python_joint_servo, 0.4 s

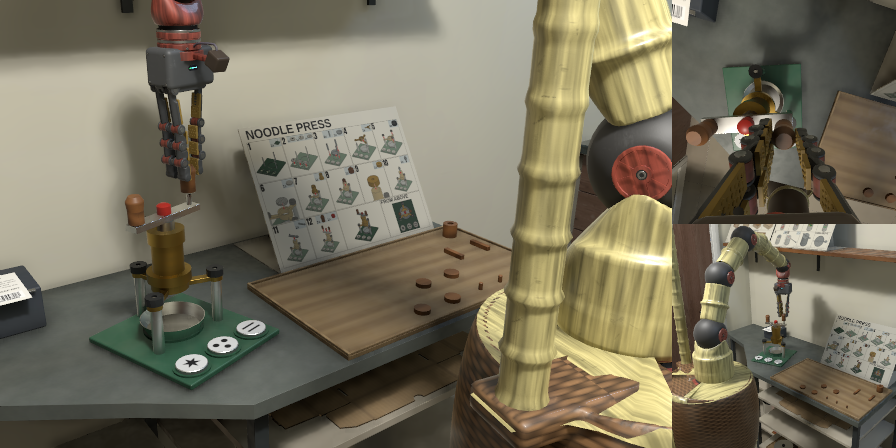R joints -31 24 22 73 0 61 0, 603 349 1080, 0 0 -100, 51 -86 0, 25. Torso joints 264. Base. Camera -429 566 1372, 85 -39 -35, -41 -91 1
arm.servo_j([-0.546, 0.419, 0.381, 1.274, 0.003, 1.057, 0.007])
arm.gripper.move(0.025)
torso.move(0.264)
base.move(0.000, 0.000, 0.000)

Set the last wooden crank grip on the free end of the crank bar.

arm.servo_j([-0.548, 0.430, 0.386, 1.273, -0.005, 1.050, 0.014])
arm.gripper.move(0.001)
